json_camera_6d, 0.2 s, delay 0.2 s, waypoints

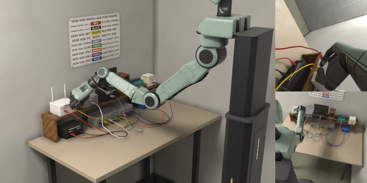R -359 90 2212, -43 66 62, -68 21 -70, 0, tips 24 44 128, 25 68 131, 8 54 76, -14 51 68. Base. Camera 1760, 0 -95 -32
{"arm": {"position": [-0.359, 0.090, 2.212], "rotation": [0.589, 0.725, -0.357, -0.684, 0.212, -0.698], "gripper": 0.000, "thumb": [0.024, 0.044, 0.128], "index": [0.025, 0.068, 0.131], "middle": [0.008, 0.054, 0.076], "ring": [-0.014, 0.051, 0.068]}, "base": [0.000, 0.000, 0.000]}

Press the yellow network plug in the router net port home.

{"arm": {"position": [-0.359, 0.078, 2.206], "rotation": [0.590, 0.721, -0.364, -0.685, 0.208, -0.698], "gripper": 0.003, "thumb": [0.023, 0.041, 0.128], "index": [0.024, 0.073, 0.130], "middle": [0.008, 0.052, 0.088], "ring": [-0.013, 0.049, 0.079]}, "base": [0.001, 0.000, 0.001]}
